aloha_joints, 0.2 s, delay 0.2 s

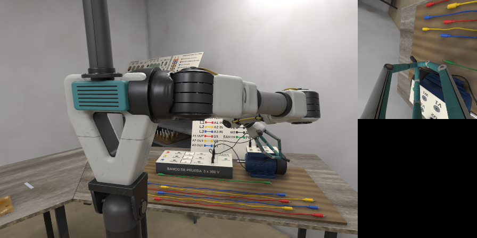R joints 77 54 -96 97 50 -104 -25, 583 -513 1061, 1 -67 -75, 34 71 -62, 0, tips 0 -5 198, 5 1 201, -5 2 200. Torso joints 523. Base. Camera -462 -307 1461, 94 26 -21, 26 -97 -3
[1.342, 0.946, -1.684, 1.689, 0.869, -1.807, -0.442, 0.00, 0.000, -0.005, 0.198, 0.005, 0.001, 0.201, -0.005, 0.002, 0.200, 0.523, 0.000, 0.000, 0.000]

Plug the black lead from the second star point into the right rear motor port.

[1.384, 0.960, -1.536, 1.669, 0.963, -1.813, -0.229, 0.12, 0.000, 0.010, 0.192, -0.019, -0.012, 0.188, 0.018, -0.010, 0.189, 0.523, 0.000, 0.000, 0.000]
